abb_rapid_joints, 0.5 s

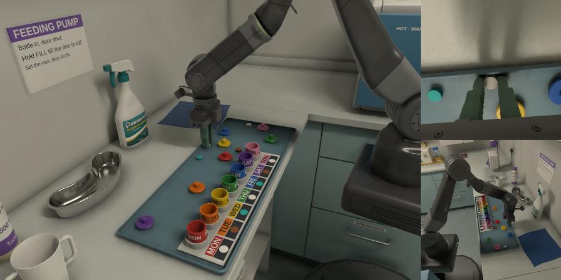R joints -25 46 82 0 52 16, 566 163 901, 0 0 -100, 15 -99 0, 16. Torso joints 471. Camera 73 831 1371, 51 -71 -49, -83 -56 -5
MoveAbsJ [-24.9,45.8,82.3,-0.1,51.9,16.4], vmax, fine, tool0;
g_MoveTo 16.3;
Set_torso [470.9];

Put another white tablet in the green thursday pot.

MoveAbsJ [-31.5,39.5,86.6,-0.2,54.0,23.0], vmax, fine, tool0;
g_MoveTo 14.7;
